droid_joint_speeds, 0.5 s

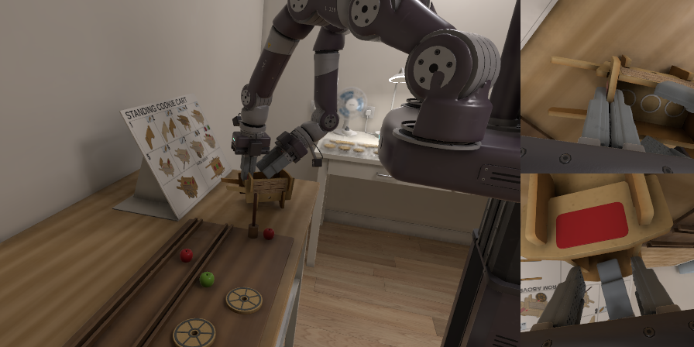R joints 2 35 52 98 -40 -55 -3, 450 -82 105, 58 51 -63, -65 76 2, 53. L joints -29 59 9 81 1 25 159, 489 -48 88, 9 -6 -99, -75 -67 -3, 6. Torso joints 856. Base. Camera 114 819 432, 34 -88 -33, -92 -38 7

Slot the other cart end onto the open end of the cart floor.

[0.00, 0.00, 0.00, 0.00, 0.00, 0.00, 0.00, 0.43, 0.00, 0.03, 0.01, -0.02, 0.00, -0.02, 0.00, 0.95, 0.000, 0.000, 0.000, 0.000]
